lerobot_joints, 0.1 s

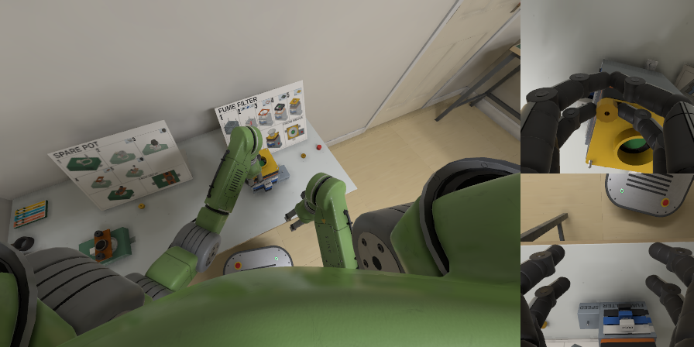R joints -3 -51 34 130 119 149 17, 233 -190 179, 0 0 -100, -26 97 0, 79, tips 18 -48 147, 18 47 146, -18 48 147, -18 -48 147. L joints -33 -8 46 72 125 142 5, 422 -25 160, -1 0 -100, 89 46 -1, 0, tips 19 8 143, 18 -4 142, -18 -17 146, -18 18 146. Torso joints 814. Base. Camera 94 -11 860, 44 -7 -89, -17 -99 0
{"right_j1.pos": -2.7, "right_j2.pos": -50.8, "right_j3.pos": 34.1, "right_j4.pos": 130.2, "right_j5.pos": 119.0, "right_j6.pos": 149.2, "right_j7.pos": 16.8, "right_grip.pos": 63, "right_thumb_x.pos": 18.4, "right_thumb_y.pos": -47.8, "right_thumb_z.pos": 146.9, "right_index_x.pos": 18.4, "right_index_y.pos": 47.4, "right_index_z.pos": 146.4, "right_middle_x.pos": -18.4, "right_middle_y.pos": 48.4, "right_middle_z.pos": 147.0, "right_ring_x.pos": -18.4, "right_ring_y.pos": -48.1, "right_ring_z.pos": 146.7, "left_j1.pos": -33.0, "left_j2.pos": -7.6, "left_j3.pos": 45.5, "left_j4.pos": 71.8, "left_j5.pos": 124.5, "left_j6.pos": 142.2, "left_j7.pos": 4.5, "left_grip.pos": 0, "left_thumb_x.pos": 18.5, "left_thumb_y.pos": 8.1, "left_thumb_z.pos": 143.3, "left_index_x.pos": 18.4, "left_index_y.pos": -3.9, "left_index_z.pos": 141.6, "left_middle_x.pos": -18.4, "left_middle_y.pos": -17.1, "left_middle_z.pos": 146.0, "left_ring_x.pos": -18.4, "left_ring_y.pos": 17.5, "left_ring_z.pos": 146.3, "t1.pos": 813.7, "forward.pos": 0.0, "left.pos": 0.0, "turn_left.pos": 0.0}

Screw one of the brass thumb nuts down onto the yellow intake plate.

{"right_j1.pos": -2.7, "right_j2.pos": -50.8, "right_j3.pos": 34.0, "right_j4.pos": 130.2, "right_j5.pos": 119.0, "right_j6.pos": 149.1, "right_j7.pos": 16.8, "right_grip.pos": 63, "right_thumb_x.pos": 18.4, "right_thumb_y.pos": -47.7, "right_thumb_z.pos": 146.9, "right_index_x.pos": 18.4, "right_index_y.pos": 47.8, "right_index_z.pos": 146.3, "right_middle_x.pos": -18.4, "right_middle_y.pos": 48.3, "right_middle_z.pos": 147.1, "right_ring_x.pos": -18.4, "right_ring_y.pos": -47.7, "right_ring_z.pos": 146.7, "left_j1.pos": -32.4, "left_j2.pos": -8.5, "left_j3.pos": 49.6, "left_j4.pos": 67.2, "left_j5.pos": 126.6, "left_j6.pos": 139.1, "left_j7.pos": -21.8, "left_grip.pos": 6, "left_thumb_x.pos": 18.5, "left_thumb_y.pos": 14.1, "left_thumb_z.pos": 145.3, "left_index_x.pos": 18.4, "left_index_y.pos": -11.5, "left_index_z.pos": 144.7, "left_middle_x.pos": -18.4, "left_middle_y.pos": -12.6, "left_middle_z.pos": 145.0, "left_ring_x.pos": -18.4, "left_ring_y.pos": 11.5, "left_ring_z.pos": 144.3, "t1.pos": 813.7, "forward.pos": 0.1, "left.pos": 0.0, "turn_left.pos": 0.0}
